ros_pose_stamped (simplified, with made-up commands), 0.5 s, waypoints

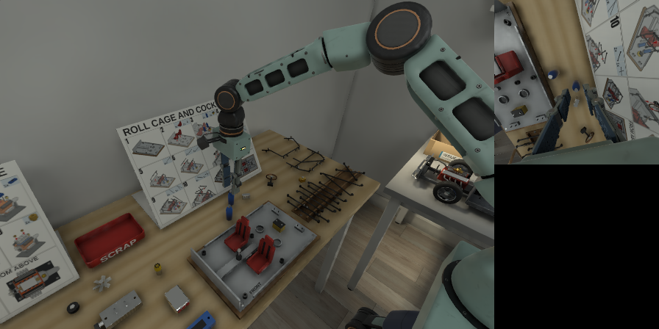R 626 43 83, 0 0 -100, 100 -3 0, 32. Base. Camera 170 442 596, 57 -58 -59, -69 -72 4
pose: {position: {x: 0.6259, y: 0.0426, z: 0.0830}, orientation: {x: -0.716, y: -0.698, z: -0.001, w: 0.001}}
gripper: {position: 0.0316}
base: {forward: 0.0000, left: 0.0000, turn_left: 0.000}

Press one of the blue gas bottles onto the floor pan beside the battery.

pose: {position: {x: 0.6255, y: 0.0431, z: 0.0445}, orientation: {x: -0.716, y: -0.698, z: -0.001, w: 0.000}}
